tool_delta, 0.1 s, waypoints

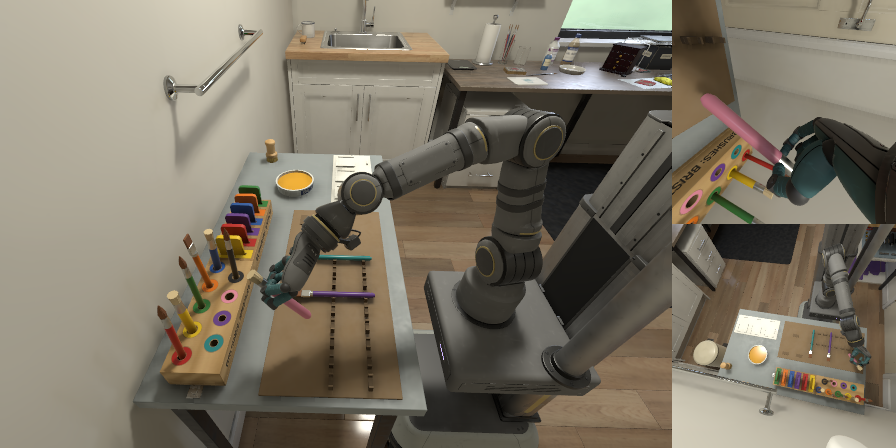R -111 414 310, -79 60 10, -11 2 -99, 5, tips 15 26 90, 17 49 92, 6 38 53. Base. Camera 577, 1 66 75, 100 -1 0

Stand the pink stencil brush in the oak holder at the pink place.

R463473522502469503495t501507497i500493496m500500501 B500501500
